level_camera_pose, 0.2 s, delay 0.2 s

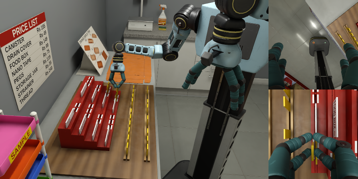R -76 632 1091, -1 92 -40, -100 1 5, 0, tips 19 -9 130, 19 7 130, -19 7 131, -19 -10 131. L 210 282 474, 0 100 0, -73 0 68, 112, tips 19 66 131, 19 -66 131, -19 -66 131, -19 66 131. Base. Camera 774, 2 51 86, 100 -4 0
R481658523499592460400501505000t500500500i500500500m500500500r500500500 L552570368500600500427500568112t500500500i500500500m500500500r500500500 B500500500

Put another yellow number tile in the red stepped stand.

R465661523498592461400500506000t500525483i500466471m500461468r500539469 L552571368500600500427500568112
